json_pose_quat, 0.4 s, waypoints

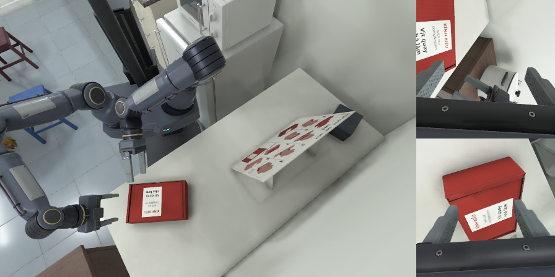R 505 -156 140, -17 43 -88, -94 18 28, 75. L 433 -28 241, 87 -13 -47, 46 -7 88, 110. Base. Camera 670 210 920, -41 3 -91, 21 97 -6
{"right": {"position": [0.505, -0.156, 0.140], "rotation": [0.066, -0.595, 0.767, 0.232], "gripper": 0.075}, "left": {"position": [0.433, -0.028, 0.241], "rotation": [0.390, 0.650, 0.559, 0.337], "gripper": 0.110}, "base": [0.000, 0.000, 0.000]}

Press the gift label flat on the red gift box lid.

{"done": true}
